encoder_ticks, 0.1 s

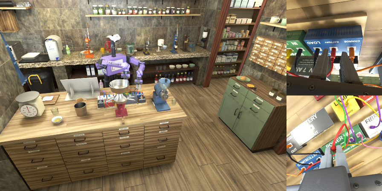R joints 121 20 58 58 77 106 -134, 658 -220 225, 17 -21 -96, -76 -65 0, 10. L joints 85 10 98 60 62 71 163, 680 -44 98, 37 -40 -84, 73 69 0, 27. Torso joints 761. Base. Camera 2091 -1153 1128, -65 55 -53, 64 77 1
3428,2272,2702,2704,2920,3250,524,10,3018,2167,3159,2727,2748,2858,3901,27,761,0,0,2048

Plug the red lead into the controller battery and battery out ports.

3421,2290,2708,2724,2893,3155,453,0,3056,2238,3163,2823,2754,2911,3915,27,761,0,0,2048
